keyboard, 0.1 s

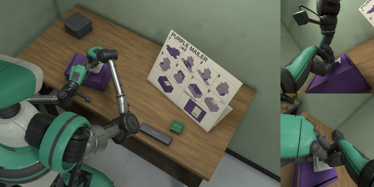R -239 1207 963, -11 99 12, -62 -16 76, 5, tips 17 37 124, 21 58 126, 4 57 125, -12 58 122, -28 61 109. L -253 1189 909, 25 66 71, -22 75 -62, 14, tips 16 -31 124, 24 -60 125, 7 -60 125, -10 -42 57, -22 -41 52. Base. Camera 2103, 0 84 54, 100 0 0

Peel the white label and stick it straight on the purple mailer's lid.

R> f1 z2 L> x5
